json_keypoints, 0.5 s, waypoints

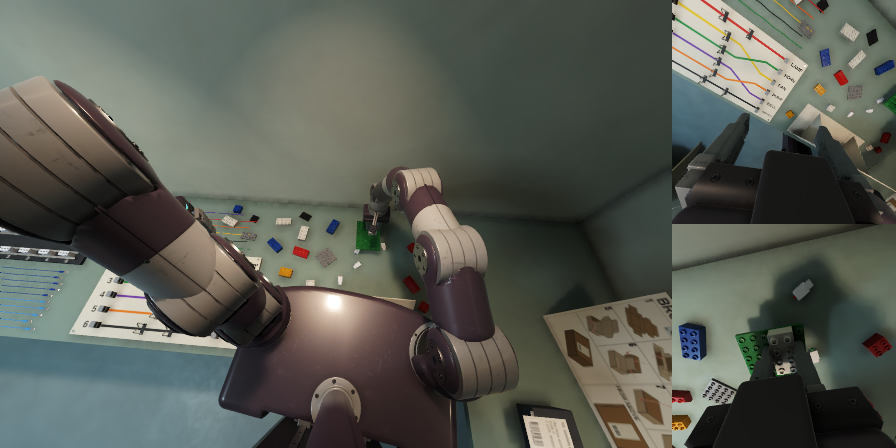R 508 -32 74, 1 -1 -100, 13 -99 1, 30. L 193 418 402, 0 0 -100, 50 -87 0, 94. Base. Head 12 60. Camera 8 16 925, 49 10 -87, 21 -98 0
{"right": {"points": [507.3, -31.3, 194.1, 504.9, -7.1, 73.9, 511.4, -57.1, 74.3]}, "left": {"points": [193.0, 417.5, 521.5, 221.1, 368.0, 401.5, 164.5, 467.0, 401.6]}, "base": [0.0, 0.0, 0.000], "head": [0.208, 1.047]}

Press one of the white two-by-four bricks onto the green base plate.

{"right": {"points": [477.7, 29.9, 188.4, 482.9, 38.9, 68.5, 473.9, 21.0, 68.4]}, "left": {"points": [192.9, 417.4, 521.5, 221.1, 368.0, 401.4, 164.5, 467.0, 401.5]}, "base": [-0.1, 0.0, 0.000]}
